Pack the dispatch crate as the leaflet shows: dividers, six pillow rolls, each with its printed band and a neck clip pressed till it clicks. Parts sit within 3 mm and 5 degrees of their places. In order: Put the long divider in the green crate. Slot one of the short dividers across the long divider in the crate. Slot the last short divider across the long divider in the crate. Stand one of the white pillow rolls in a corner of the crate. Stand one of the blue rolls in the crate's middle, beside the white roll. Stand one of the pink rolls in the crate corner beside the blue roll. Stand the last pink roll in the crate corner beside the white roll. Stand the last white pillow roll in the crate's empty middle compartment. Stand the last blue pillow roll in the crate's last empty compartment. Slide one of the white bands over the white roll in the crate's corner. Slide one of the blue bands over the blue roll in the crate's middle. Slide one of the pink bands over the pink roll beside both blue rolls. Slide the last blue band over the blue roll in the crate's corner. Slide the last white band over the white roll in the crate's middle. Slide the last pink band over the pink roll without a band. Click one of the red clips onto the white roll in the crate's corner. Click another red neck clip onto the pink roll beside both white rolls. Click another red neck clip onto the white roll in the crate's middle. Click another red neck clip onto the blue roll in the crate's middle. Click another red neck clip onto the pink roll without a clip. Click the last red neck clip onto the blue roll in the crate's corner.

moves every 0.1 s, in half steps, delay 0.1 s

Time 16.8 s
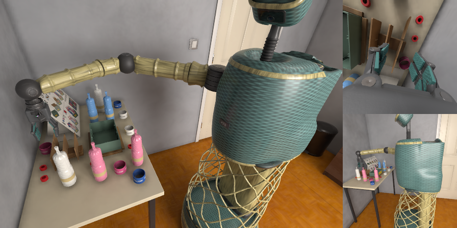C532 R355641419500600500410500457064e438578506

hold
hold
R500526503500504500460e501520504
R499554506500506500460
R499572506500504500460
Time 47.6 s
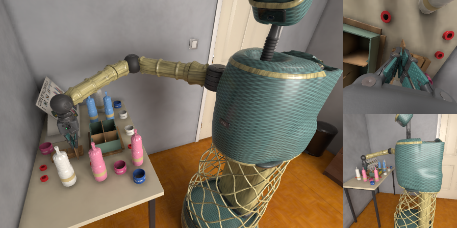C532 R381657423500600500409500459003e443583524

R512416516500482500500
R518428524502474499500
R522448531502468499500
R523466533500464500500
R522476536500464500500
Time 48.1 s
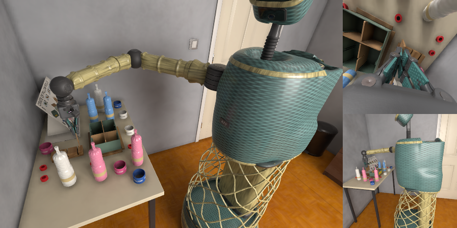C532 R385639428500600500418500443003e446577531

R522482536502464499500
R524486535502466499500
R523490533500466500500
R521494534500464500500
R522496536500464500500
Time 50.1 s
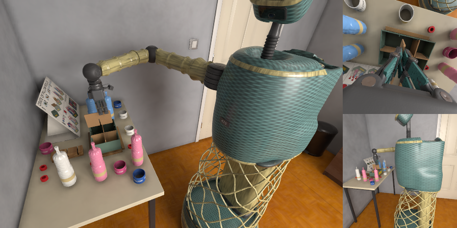C532 R409636466508600503536500407003e470578565

R504500505
hold
hold
hold
hold
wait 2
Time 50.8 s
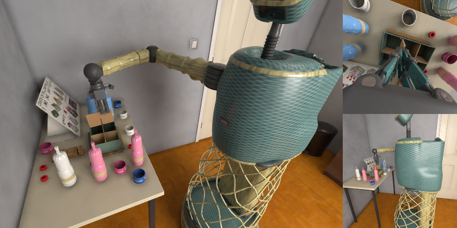C532 R409636468509600504540500408003e470578566

R502504499498498501500e502516503
R503510498
R503516498
R500518497498500501500
R502522499
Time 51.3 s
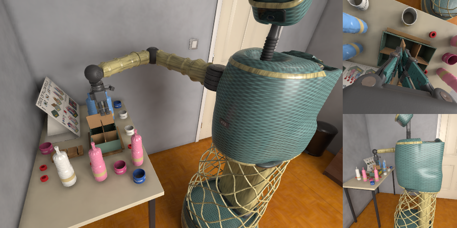C532 R409639468508600503541500409003e471580566

R502520499
R499516498
R499512498
R500512497500500503500
R502516499499500506500
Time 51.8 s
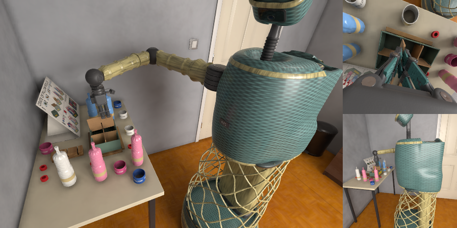C532 R410644468508600503541499409003e471581566

R502520499498498507500
R504524499496500508500
R506528501496500508500
R503532500495500506500
R502540499498500504500
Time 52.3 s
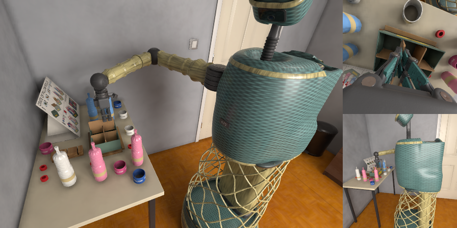C532 R411650468502600501541500409003e473582568

R499546498
R499542498
R500532500
R500520500
R499512498
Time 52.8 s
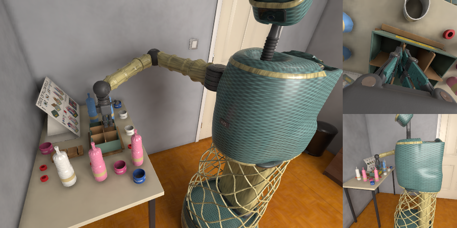C532 R411661468501600500541500409003e473584568

hold
hold
R499506498498500501514
R499506498498500501510
hold
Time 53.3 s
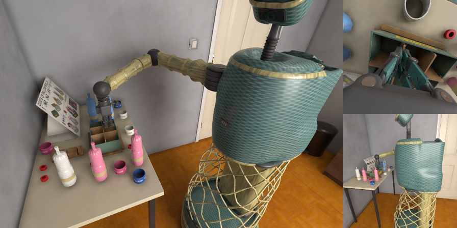C532 R411661468501600500541500409008e473584568

R502500499500500500500
hold
hold
hold
hold
R502472499
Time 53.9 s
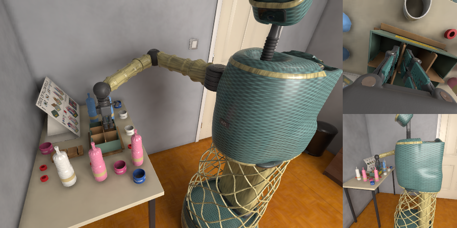C532 R411662468501600500541500409016e473584568

R502442499500500503500
R501418502
R498404507500502500500
R488402524500506500500
R479410541500512500540
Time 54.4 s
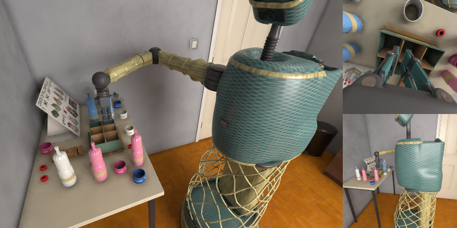C532 R411645469500600499540500409016e475581570

R471424560500516500540e522496519
R465440572502520499540e523502520
R460456583502522499535
R456466587502524499500
R455476590500524500500
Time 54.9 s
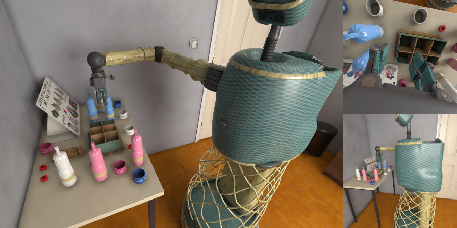C532 R402626486500600499525499403070e481580576

R455482590500524500500
R455486592501526502500
R455488592503526500500
R455488592503524500500
R454488591501524502500
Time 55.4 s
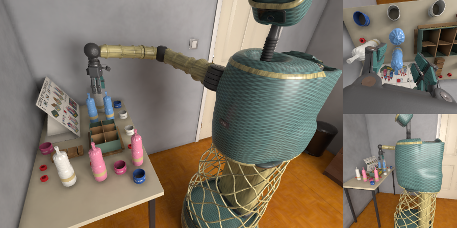C532 R389621511500600499502499400072e486580580

R455490590501526502500
R456492587503526500500
R460496576503524500500
R469500562501522502500
R482504539501514502500
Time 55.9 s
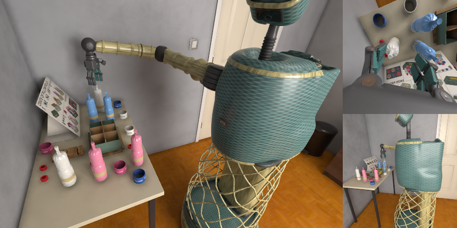C532 R375620537501600499478499402072e486579579

R494504515
R500500497
hold
hold
hold
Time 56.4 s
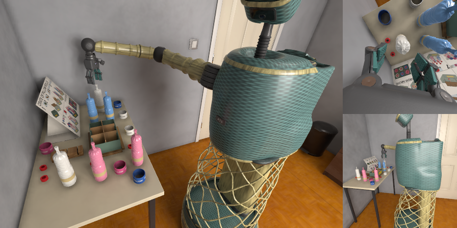C532 R372622544500600499472499404072e486579579

hold
hold
R501498489
R502500493
hold
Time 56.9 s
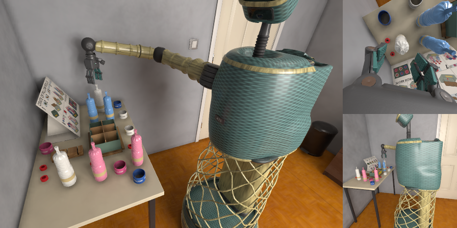C532 R372621543500600499472499404072e487579580

hold
hold
R499504496
hold
R500504497
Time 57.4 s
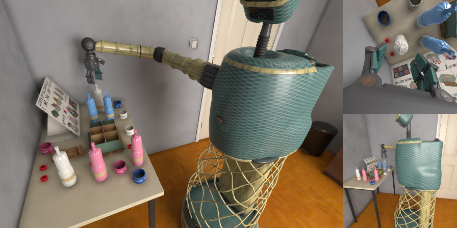C532 R373621543500600499472499404072e487579580

hold
hold
R506522495
R511542491
R510562493
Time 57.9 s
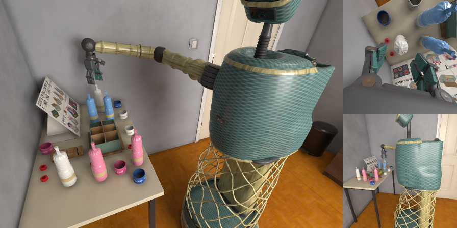C532 R373623542500600499472499404072e487579580

R506572495500500500500
R505568496
R502558499500500500486
R502540499
R500524497
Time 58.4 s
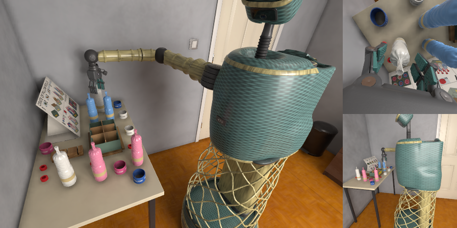C532 R374640542500600500472500404069e489581581

hold
R502502496
R504500495500500500485
hold
hold
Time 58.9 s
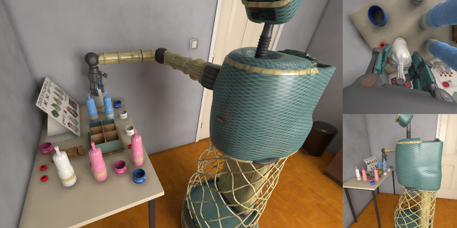C532 R374643542500600500472500404050e489582581

hold
hold
R500500497500500500490
hold
R503500498
hold
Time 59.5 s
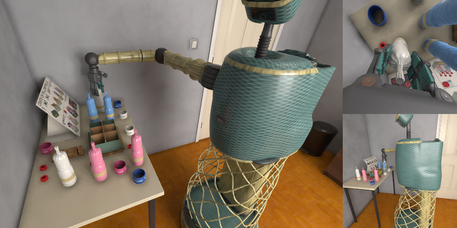C532 R374643542500600500472500404049e489582581

hold
hold
R501472494
R498444491500502500500
R486422478500506500500
